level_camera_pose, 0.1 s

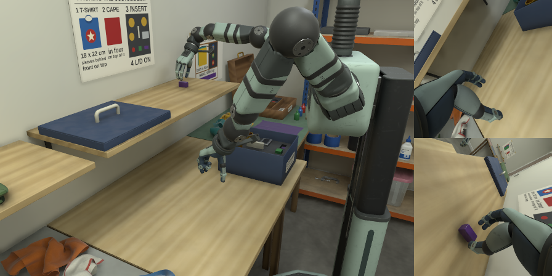R -108 305 1446, -18 98 10, -48 0 -87, 38, tips 13 14 104, 20 65 105, 5 64 105, -9 34 56. L 16 472 846, 0 100 0, 69 0 -72, 66, tips 13 1 105, 20 -78 105, 5 -79 105, -8 -34 55. Base. Camera 693, 0 39 92, 100 0 0
R473576611482598510452500413038t500500500i500500500m500500500r500500500 L504618461500600500569500428066t500500500i500500500m500500500r500500500 B500500500

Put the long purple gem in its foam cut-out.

R473578611482598510452500413039m500501500r500499499 L504618461500600500569500428067
